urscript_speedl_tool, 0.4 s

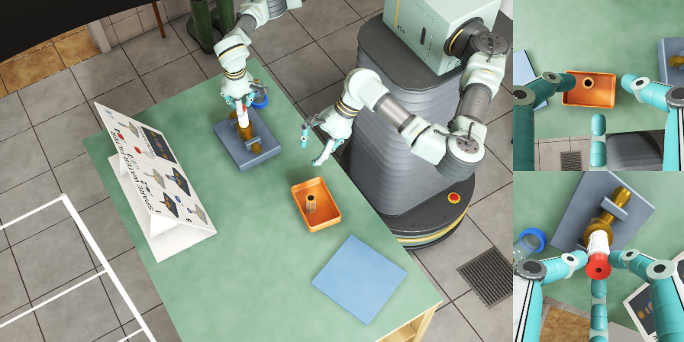R -170 1419 1120, 0 100 0, -84 0 -54, 26, tips 0 -22 147, 18 10 147, -17 10 147. L 39 1351 902, -49 84 -22, -75 -28 61, 55, tips 0 36 146, 31 -18 147, -31 -18 146. Camera 1603, -7 84 53, 100 9 0

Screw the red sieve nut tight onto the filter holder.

speedl(in_tool([0.001, 0.002, -0.001, 0.00, 0.00, 0.00]), a=5) # right
rq_move(195) # right
set_thumb([0.000, -0.004, -0.001]) # right
set_index([0.007, 0.004, -0.001]) # right
set_middle([-0.009, 0.006, -0.001]) # right
speedl(in_tool([0.000, 0.000, 0.000, 0.00, 0.00, 0.00]), a=5) # left
rq_move(155) # left
set_thumb([0.000, 0.000, 0.000]) # left
set_index([0.000, 0.000, 0.000]) # left
set_middle([0.000, 0.000, 0.000]) # left
